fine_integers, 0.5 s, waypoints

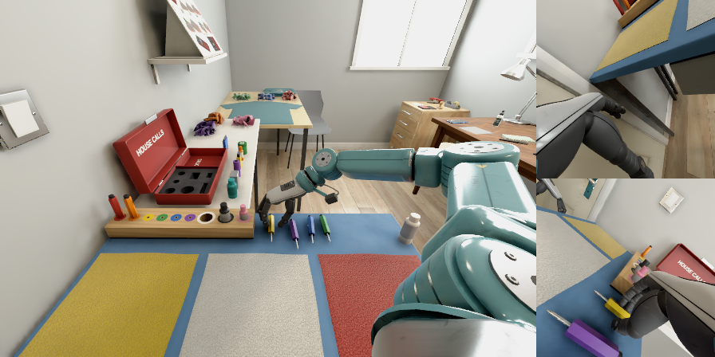R 447 -442 869, 9 18 -98, 75 64 19, 23, tips 15 28 124, 21 66 126, 4 66 125. L 332 106 794, -3 0 -100, -100 0 3, 96, tips 15 12 123, 21 -106 124, 4 -106 125. Base. Head -50 32. Camera 155 -68 1313, 55 -65 -53, -77 -64 0
44715,-44225,86903,12943,28396,3234,2331,1526,2790,12448,2120,6615,12569,443,6626,12547,33218,10586,79445,22089,-22078,-332,9600,1515,1197,12310,2122,-10565,12424,412,-10618,12530,0,0,0,-8716,5584

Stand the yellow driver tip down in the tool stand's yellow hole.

44139,-44732,86691,13252,28851,1831,2292,1504,2729,12447,2114,6565,12558,440,6600,12618,33215,10579,79428,22090,-22079,-340,9600,1515,1197,12310,2121,-10565,12424,412,-10618,12530,11,1,-1,-8687,5604
